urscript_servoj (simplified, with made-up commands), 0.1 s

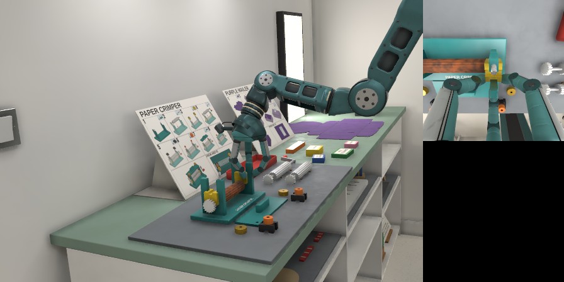R joints 21 21 85 32 -82 128, 526 -112 947, 0 0 -100, -84 -55 0, 23, tips 0 -24 152, 20 12 153, -10 6 148. Torso joints 812. Base. Camera 560 1089 1277, 6 -98 -19, -100 -4 -7
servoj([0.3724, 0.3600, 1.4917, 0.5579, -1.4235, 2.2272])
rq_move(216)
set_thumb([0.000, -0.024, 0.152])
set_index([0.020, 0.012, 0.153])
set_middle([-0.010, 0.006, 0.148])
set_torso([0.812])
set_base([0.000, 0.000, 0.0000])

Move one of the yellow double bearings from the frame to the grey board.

servoj([0.3732, 0.3690, 1.5486, 0.5544, -1.4794, 2.2614])
rq_move(242)
set_thumb([0.000, -0.014, 0.149])
set_index([0.009, 0.005, 0.148])
set_middle([-0.011, 0.007, 0.148])
set_base([0.000, 0.000, 0.0001])
